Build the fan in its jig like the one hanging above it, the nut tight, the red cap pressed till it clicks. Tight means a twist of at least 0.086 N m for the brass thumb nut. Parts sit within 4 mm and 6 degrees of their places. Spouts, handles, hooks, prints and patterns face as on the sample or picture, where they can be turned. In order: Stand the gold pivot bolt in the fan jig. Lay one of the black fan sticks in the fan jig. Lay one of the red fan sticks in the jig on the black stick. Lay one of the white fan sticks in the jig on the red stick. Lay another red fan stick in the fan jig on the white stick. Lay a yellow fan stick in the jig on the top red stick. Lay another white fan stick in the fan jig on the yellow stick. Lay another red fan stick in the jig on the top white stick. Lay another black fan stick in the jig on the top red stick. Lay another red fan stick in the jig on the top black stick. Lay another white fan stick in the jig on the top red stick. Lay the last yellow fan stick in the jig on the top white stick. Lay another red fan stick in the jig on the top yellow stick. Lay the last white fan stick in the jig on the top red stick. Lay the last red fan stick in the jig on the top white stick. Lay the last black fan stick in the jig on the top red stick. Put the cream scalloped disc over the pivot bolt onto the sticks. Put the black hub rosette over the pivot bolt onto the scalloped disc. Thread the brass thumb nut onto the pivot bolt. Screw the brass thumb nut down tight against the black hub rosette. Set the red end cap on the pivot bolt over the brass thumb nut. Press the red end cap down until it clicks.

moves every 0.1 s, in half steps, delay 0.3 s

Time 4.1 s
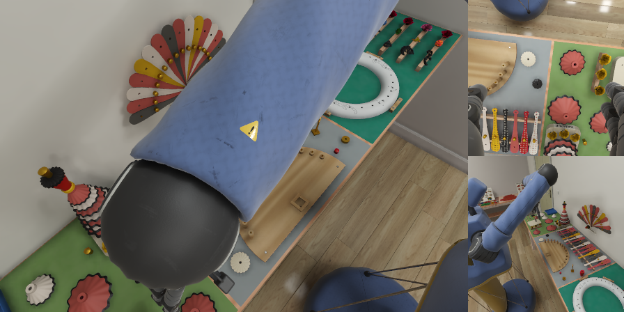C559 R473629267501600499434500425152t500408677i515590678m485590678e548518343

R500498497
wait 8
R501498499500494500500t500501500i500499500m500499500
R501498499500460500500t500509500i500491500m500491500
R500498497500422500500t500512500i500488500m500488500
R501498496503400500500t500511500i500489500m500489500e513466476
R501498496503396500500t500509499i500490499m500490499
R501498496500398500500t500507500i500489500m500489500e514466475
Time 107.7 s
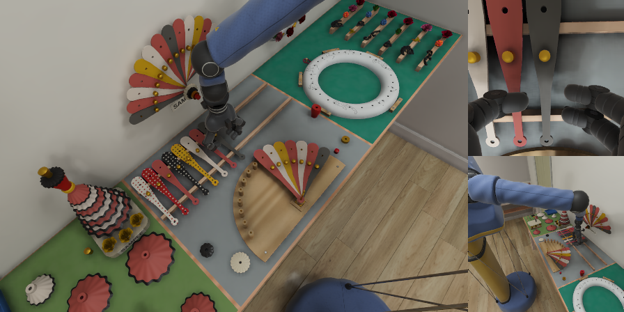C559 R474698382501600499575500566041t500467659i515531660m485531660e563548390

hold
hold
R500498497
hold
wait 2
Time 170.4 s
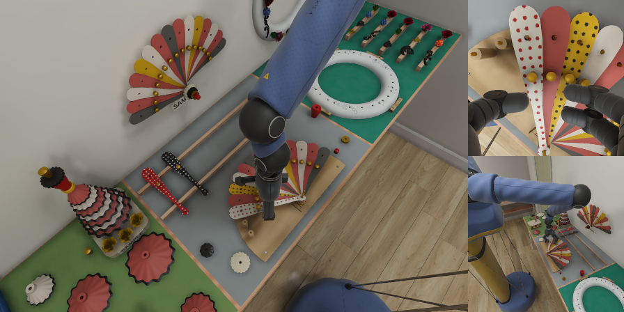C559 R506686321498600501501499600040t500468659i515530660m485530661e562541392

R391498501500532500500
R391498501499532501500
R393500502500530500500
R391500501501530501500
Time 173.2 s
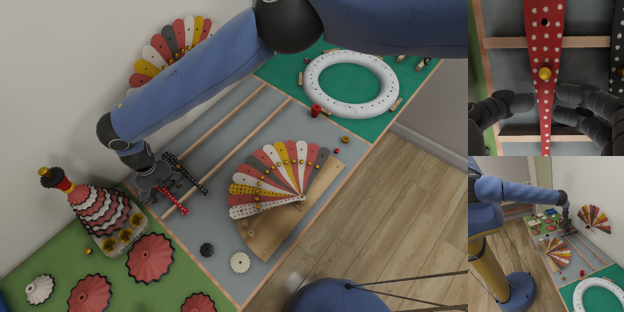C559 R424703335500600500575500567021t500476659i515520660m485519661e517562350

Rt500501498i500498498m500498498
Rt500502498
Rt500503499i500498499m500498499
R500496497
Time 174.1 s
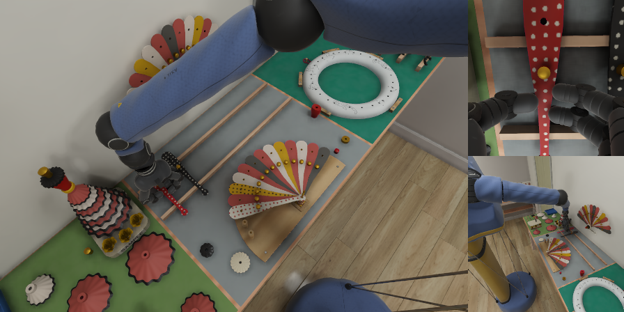C559 R424702335500600500575500567013t500479659i515516660m485514660e517561350

R548412478501468499500
R564428476500462497500
R579450478500462497500
R595474479499462499500
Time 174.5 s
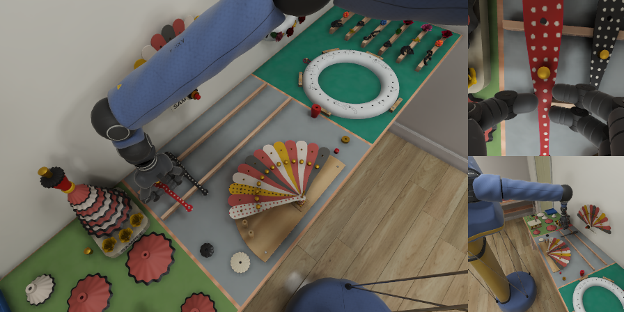C559 R430687331499600501566500575013t500479659i515516660m485514660e522551360

R605490481499460499500
R609498482499460496500
R608498481499462496500
R610500481500462497500
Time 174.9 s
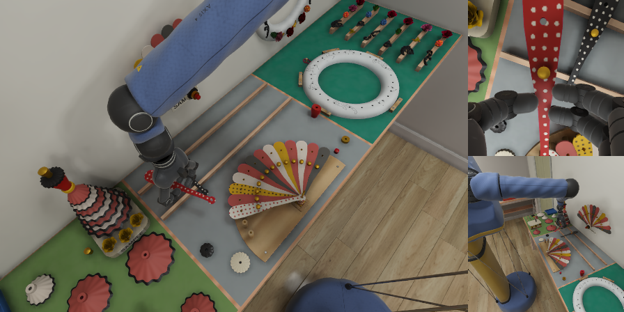C559 R447678327499600501543500590013t500479659i515516660m485514660e530541371

R612500479499460499500
R608498481499462499500e549484536
R608498481499462499500e546480533
R608498481500462497500e546488530
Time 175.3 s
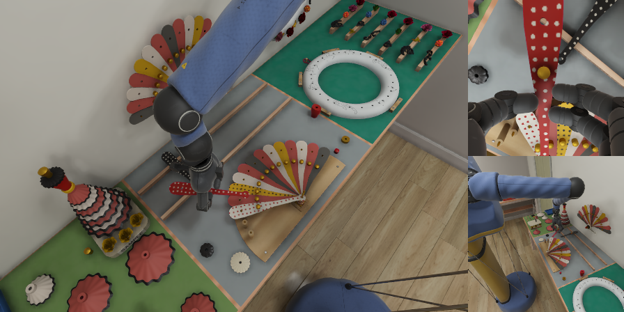C559 R470678324499600501516499599013t500479659i515516660m485514660e541537381

R608500481500462497500e549494530
R601500482500466497500e545498526
R589504485500472497500e538498521
R561504488499482499500e528500514
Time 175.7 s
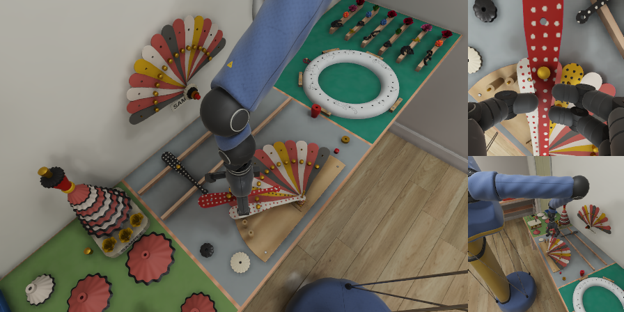C559 R493678320499600500488500599013t500479659i515516660m485514660e552533388

R537504489500490500500
R517502492
hold
R500498500500500497500
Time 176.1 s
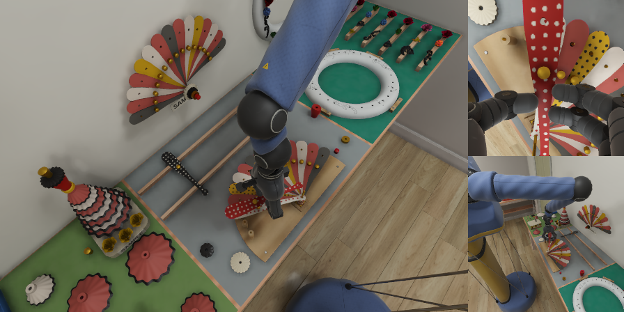C559 R509679317499600500471500596013t500479659i515516660m485514660e559532392

hold
hold
R507498484
R513500476
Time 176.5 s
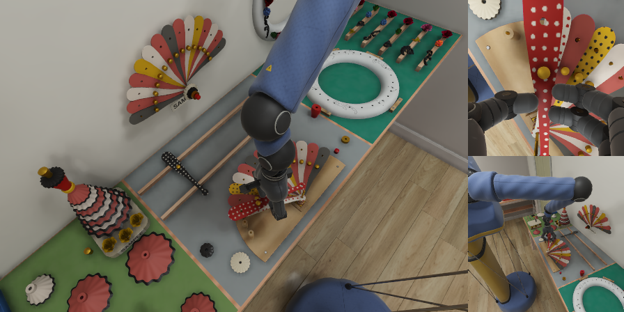C559 R510680317500600500470500595013t500479659i515516660m485514660e560533392

R510500479
R504500487
R501506493
R501512496
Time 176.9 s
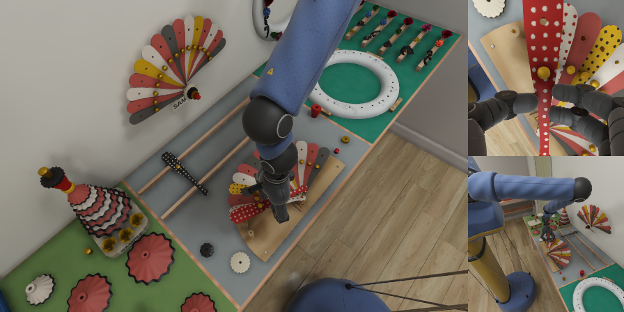C559 R512680315500600500470500595013t500479659i515516660m485514660e559534391

R500510497
hold
hold
hold
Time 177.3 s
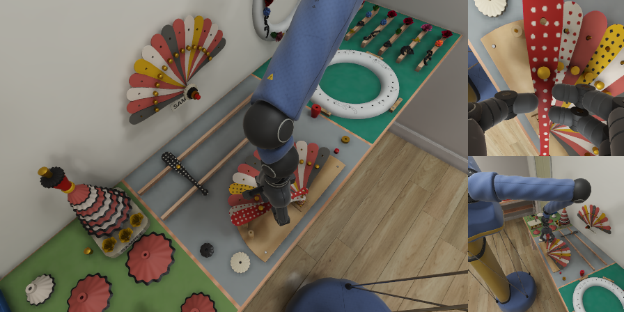C559 R512682314500600500470500595013t500479659i515516660m485514660e558535391

R500514497
R500530497
R501536499
R500526500
R500514497
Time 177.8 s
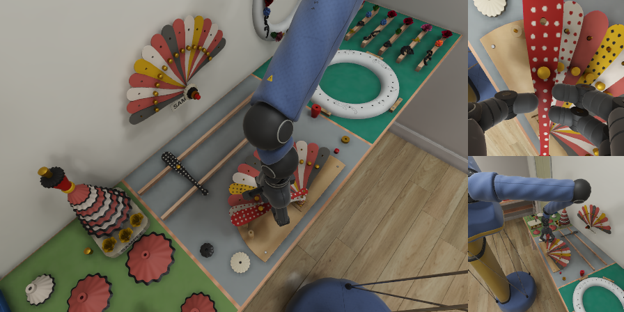C559 R512683314500600500470500595013t500479659i515516660m485514660e558536391

hold
hold
hold
R499494499
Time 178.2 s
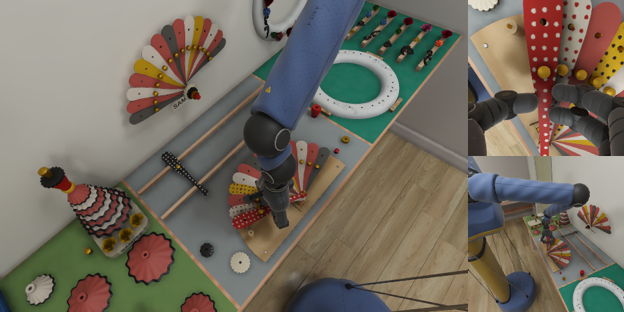C559 R512689314500600500470500595013t500479659i515516660m485514660e558541390

R499490499
R500488497
R500488497
hold
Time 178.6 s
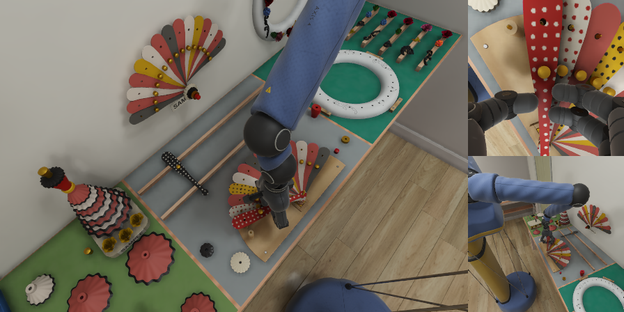C559 R512689314500600500470500595013t500479659i515516660m485514660e558541390

hold
hold
R501496496501500501500
R501496496504500504500
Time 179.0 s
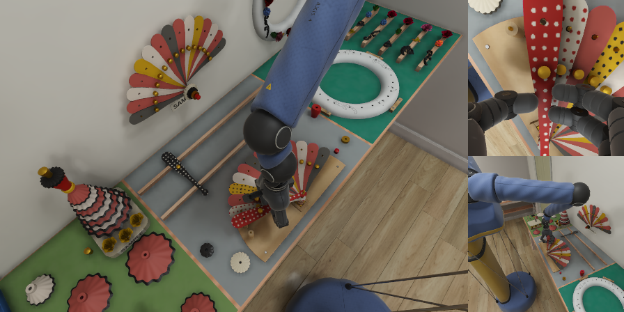C559 R512687314500600500470500595013t500479659i515516660m485514660e558540390

R501496496506500506500
R501496496504500504500
R500496497506500503500
R501496499506500503500
hold
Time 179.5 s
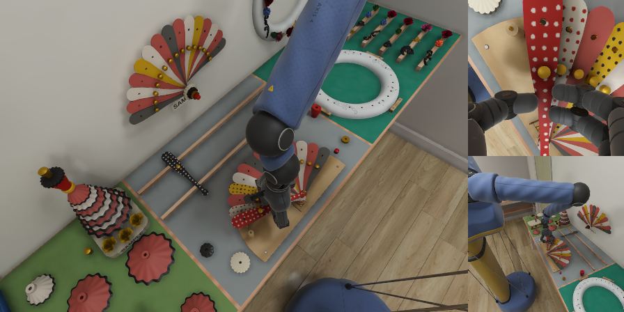C559 R512687314498600502470497595013t500479659i515516660m485514660e558540390

R501498499
hold
R500498497
hold
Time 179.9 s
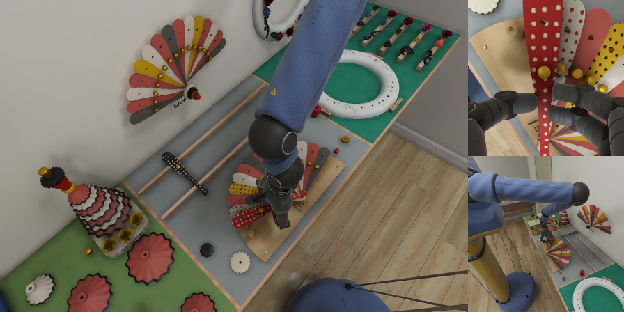C559 R512687314496600505470494595013t500479659i515516660m485514660e557540390

R500500497
R503502497
R503502497
R501504499
R500506497
R500506497
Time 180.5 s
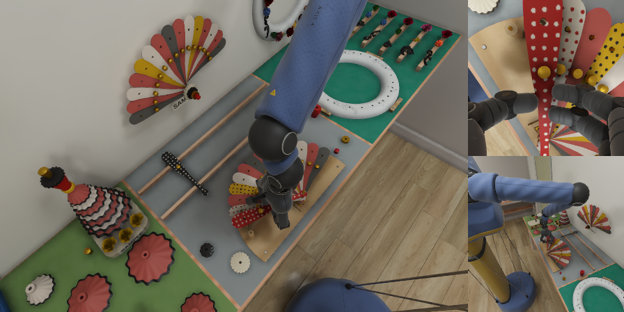C559 R512687314496600505470494595013t500479659i515516660m485514660e557540389

hold
hold
hold
R500496497
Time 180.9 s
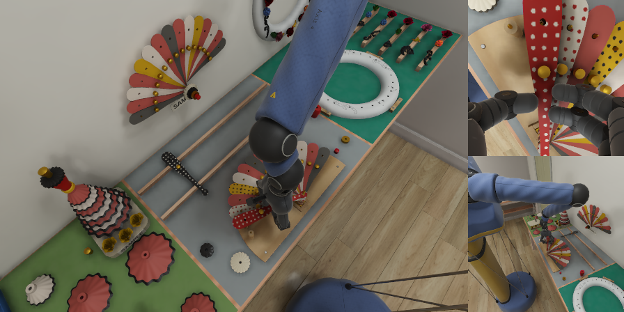C559 R512689314496600505470494595013t500479659i515516660m485514660e557541389

R500492497
R500488497
R500488497
R500492497
hold
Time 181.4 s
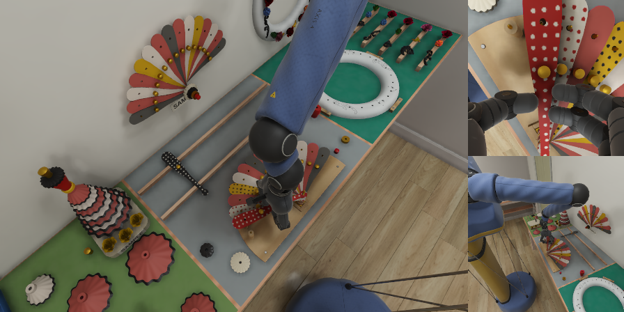C559 R512688314496600505470494595013t500479659i515516660m485514660e557541389

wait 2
R499500496
R499504496
R499506496
R500506497
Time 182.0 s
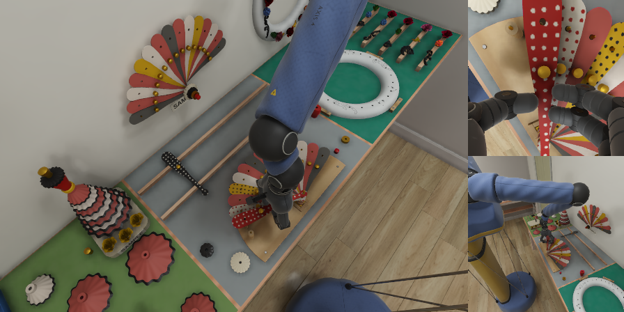C559 R512687314496600505470494595013t500479659i515516660m485514660e557540390

R499504499
R499502499m500499500
R500500497
hold
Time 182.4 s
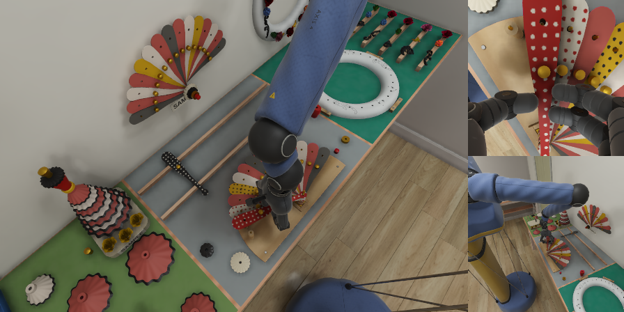C559 R512689313496600505470494595013t500479659i515516660m485514660e557541389

hold
R501506499
R501514499
R501518499
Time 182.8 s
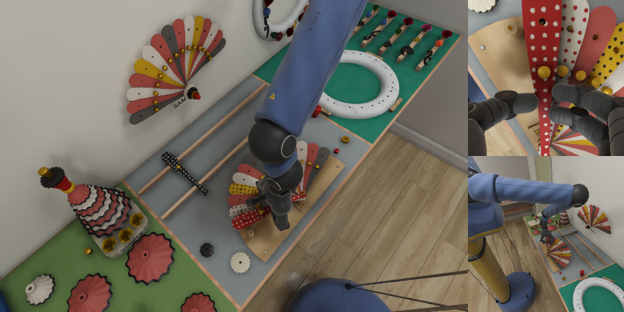C559 R512689313496600505470494595013t500479659i515516660m485514660e557542389

R500514497
R501508496
hold
R500498497
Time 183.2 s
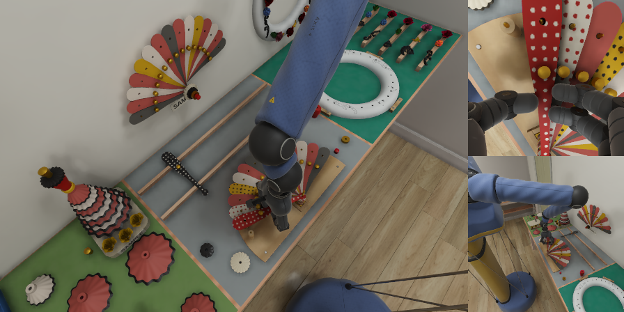C559 R512692314496600505470494595013t500479659i515516660m485514660e557544389

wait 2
Rt500501500i500499500
Rt500499500i500501500m500501500
Rt500498500i500502500m500503500
Rt500496500i500504500m500504500
Rt500495500i500505500m500505500
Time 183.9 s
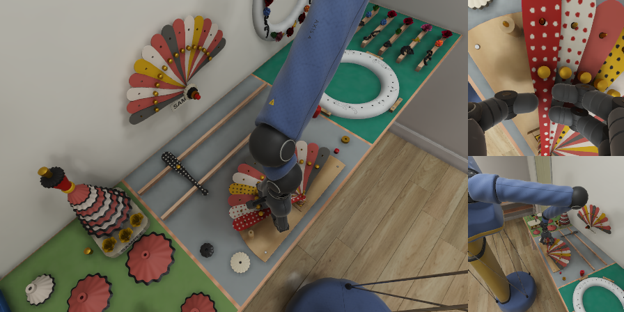C559 R512693313496600505470494595013t500479659i515516660m485514660e557545388

Rt500489500i500512500m500514500
Ri500511500
Rt500494501i500509500
Rt500499500
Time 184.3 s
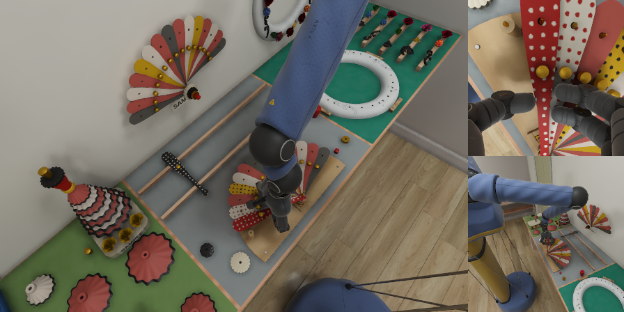C559 R512693313496600505470494595022t500475659i515520660m485518660e557545389

R500496497
R500486497
R499474499500502500500
R491466506499512501500
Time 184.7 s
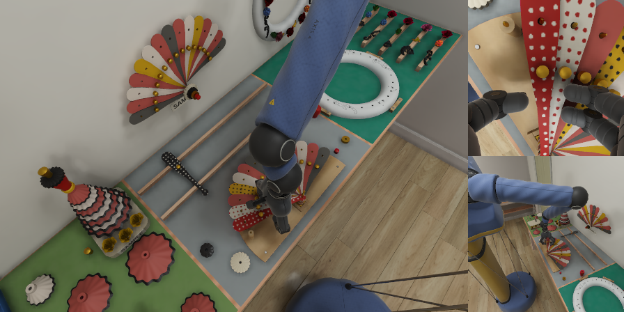C559 R512693313496600505470494595040t500468659i515530660m485530661e557545389

R480466514499522501500
R467472524497530500500e506478506
R453480529499536499500
R436488532499538499500
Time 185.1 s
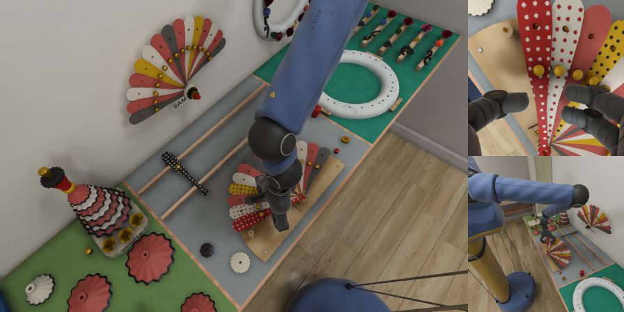C559 R511688315495600505475494597040t500468659i515531660m485530661e558542390

R423496533497538500500
R414500535497538500500
R409500536499538501500
R406500536499538501500
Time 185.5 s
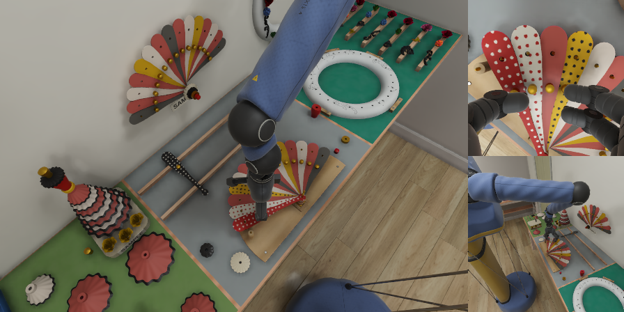C559 R500685321497600504501496600040t500468659i515531660m485530661e557539390

R406500536499538501500
R406498536499538501500
R406500536499538501500
R405502535499538501500
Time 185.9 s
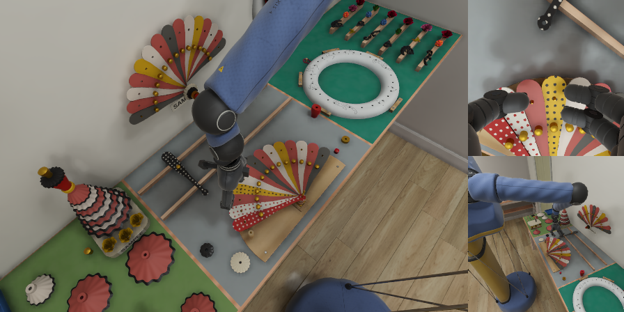C559 R481686330499600502528498596040t500468659i515531660m485530661e553541387

R406506536500536500500
R411514540500534500500
R419528541500532500500
R433542541501528501500
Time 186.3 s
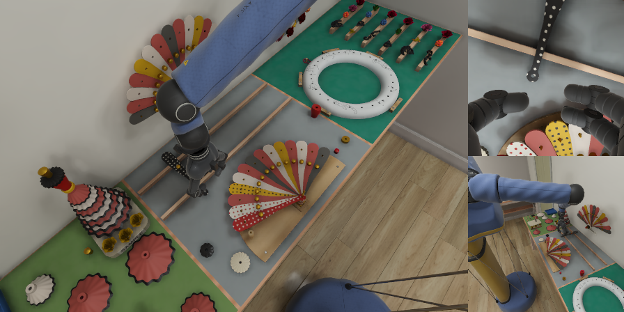C559 R461686338500600501554500584040t500468659i515531660m485530661e545545382

R446546536501520501500
R464538527500512503500
R480524517501506504500
R493510507503504503500
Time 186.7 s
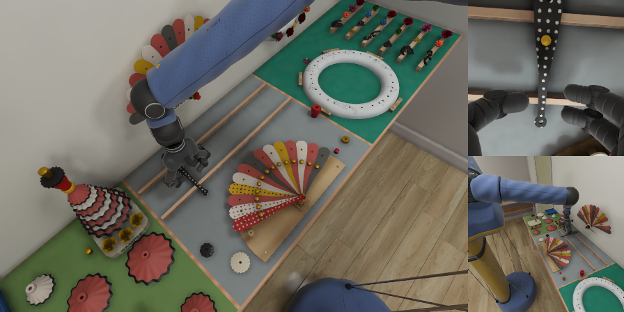C559 R445693347501600500571499571040t500468659i515531660m485530661e536551373

hold
hold
hold
R496508501t500506500i500495500m500495500
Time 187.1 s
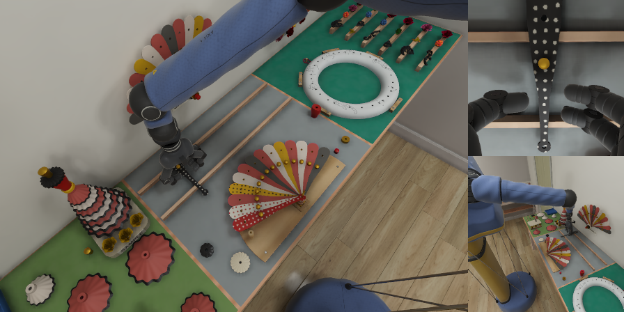C559 R441698350500600500574500567040t500468659i515531660m485530661e533556369

R491518506500502500500t500507500
R491520503i500495500m500494500
R493514501i500495500m500494500
R497508500t500502500i500495500m500494500
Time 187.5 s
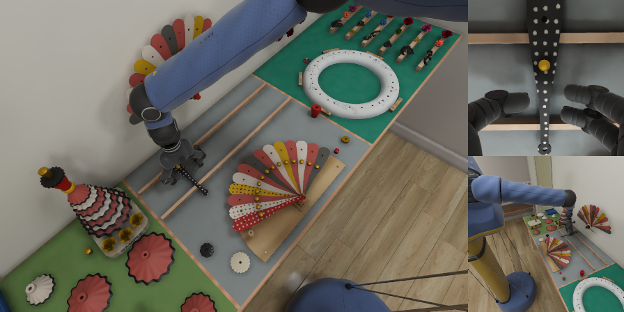C559 R440700351500600500574500567035t500471659i515529660m485528661e533556368

R501504499i500495500m500494500
Rt500503500i500495500m500494500
Rt500503500i500495500m500494500
Rt500504500i500495500m500494500
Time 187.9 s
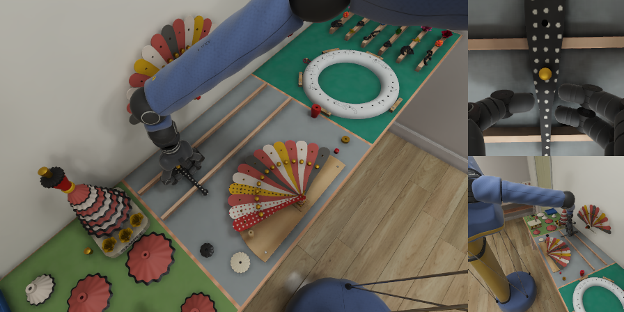C559 R439703352500600500575500566024t500475659i515523660m485521661e531559366

Rt500504500i500495500m500494500
Rt500499500i500495500m500498500
Rt500501499i500499499m500498499
Rt500502498i500499498m500498498
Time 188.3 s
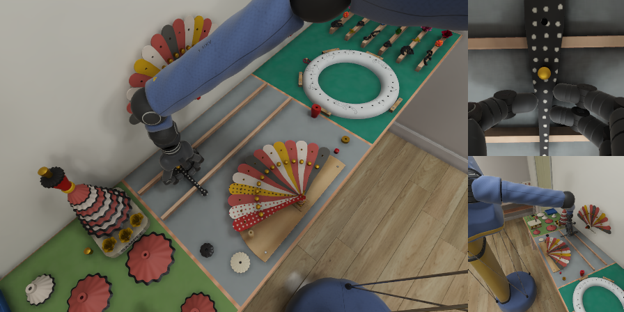C559 R439703352500600500575500566015t500478659i515517660m485515661e531559366

hold
R500496497t500504498i500498499m500497498
R503486494m500498499
R507472493t500503499
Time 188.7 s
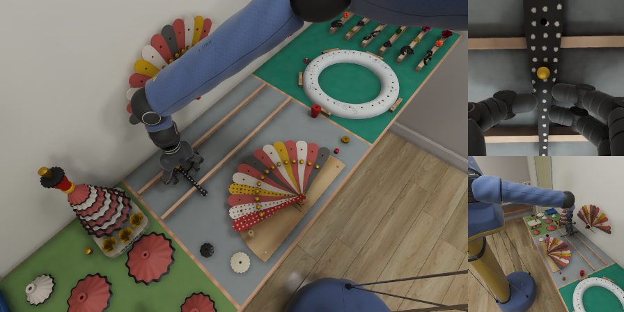C559 R439703352500600500575500566014t500478659i515516660m485514660e531559366

R517448486500492500500
R526426478500484500500
R533414473500474500500
R538416471500466497500e513434530
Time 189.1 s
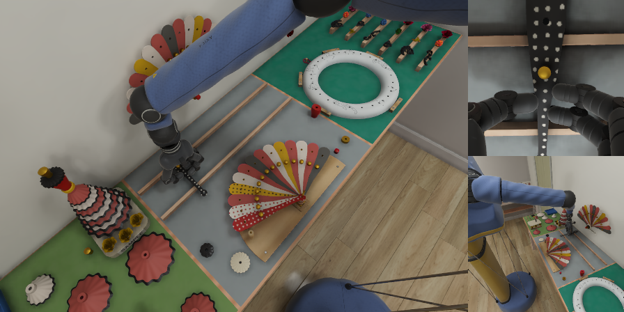C559 R440700351500600500575500567013t500479658i515516660m485513660e532558367

R547432468500462497500e517440528
R554450464499460499500e522450528
R565472464499460499500e525472526
R571486461500460497500e530480524
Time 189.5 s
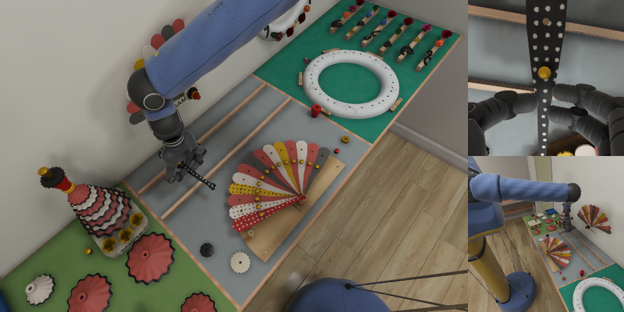C559 R448683346499600501560500580013t500479658i515516660m485513660e537545375

R578496459500460497500e527486521
R577498458499462499500
R577498458499462499500
R577498458499460499500
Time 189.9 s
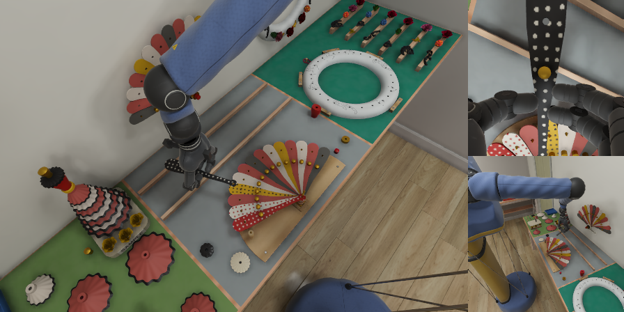C559 R462678338499600501534499594013t500479658i515516660m485513660e543537382

R577498458500460497500
R577498461500462497500
R577498458499462499500
R577498458499462499500
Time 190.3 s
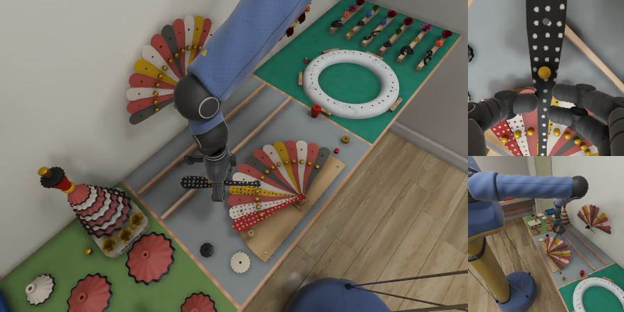C559 R478678330499600500506500600013t500479658i515516660m485513660e549534386

R578498459500460500500
R578500459501462499500
R574502458500464497500e508496506
R568502461500468497500e507498504
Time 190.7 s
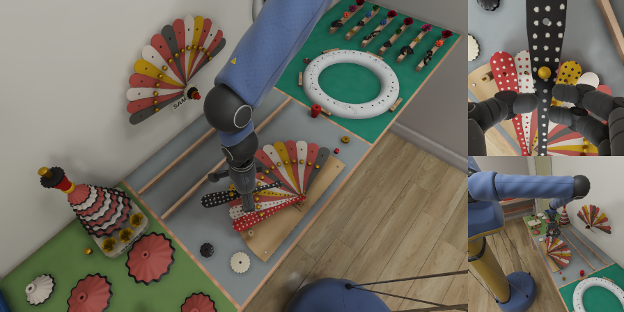C559 R494678321499600500478500598013t500479658i515516660m485513660e553532389

R550502471499478499500e510502504
R534506480499488499500
R517504489
hold
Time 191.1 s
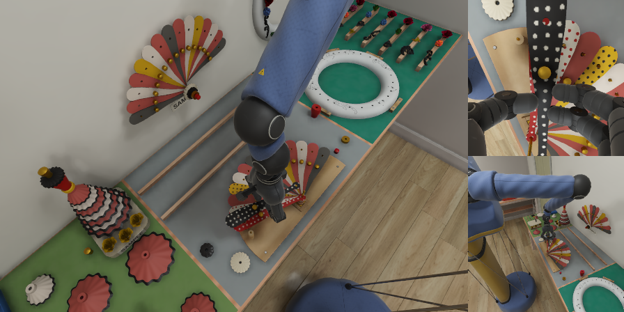C559 R508679314500600501455499589013t500479658i515516660m485513660e555531390

hold
hold
R507498490
R513500485
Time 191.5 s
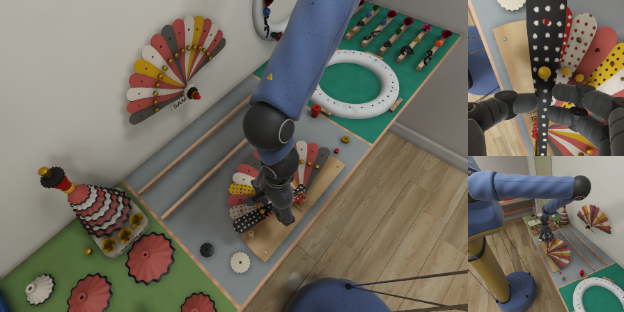C559 R512680312500600500452500588013t500479658i515516660m485513660e556532390

R511500486
R506500492
R501506496
R500512497
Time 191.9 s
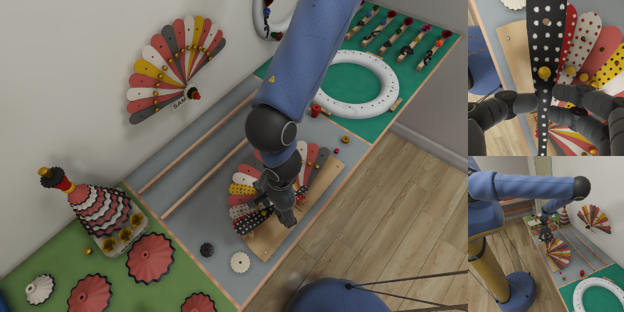C559 R513680311500600500452500588013t500479658i515516660m485513660e556533390

R500510497
hold
hold
hold
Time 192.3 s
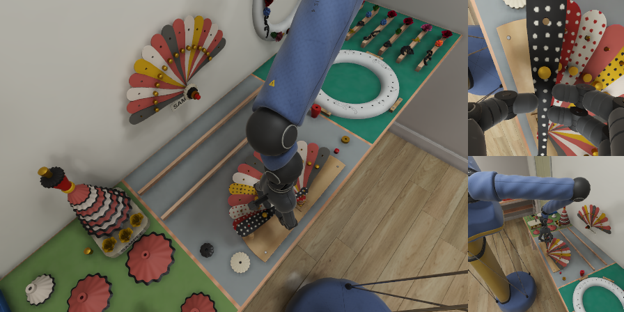C559 R513682310500600500452500588013t500479658i515516660m485513660e555534389

R500514497
R500530497
R500534497
R500526497501500501500
R501514499
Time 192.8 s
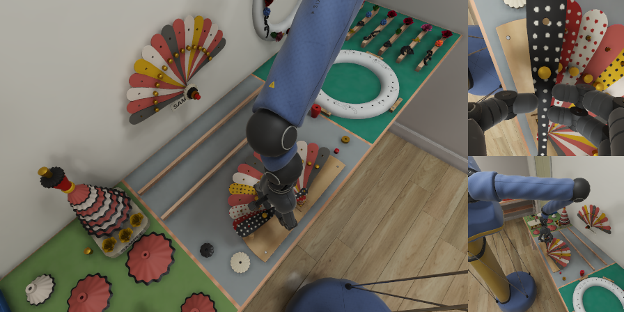C559 R513683310500600500452500588013t500479658i515516660m485513660e555536389

hold
hold
hold
R500498494500498500500
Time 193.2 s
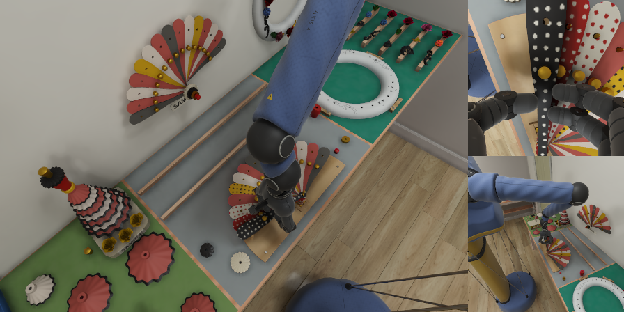C559 R514689310500600500452500588013t500479658i515516660m485513660e555541388

R501500493500494500500
R504506493500494500500
R503510494500494500500i500496499m500498500
R501510496
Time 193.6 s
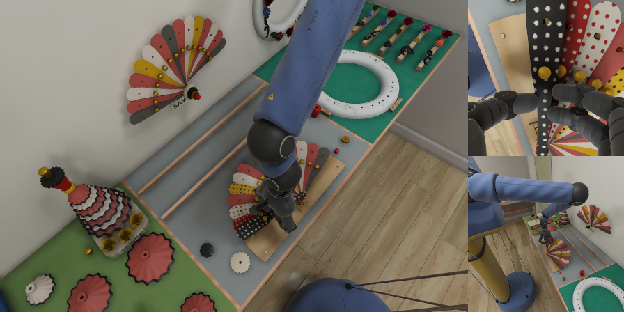C559 R514689310500600500451500587013t500479658i515516660m485513660e555540388

R500510497
R500506497
hold
hold
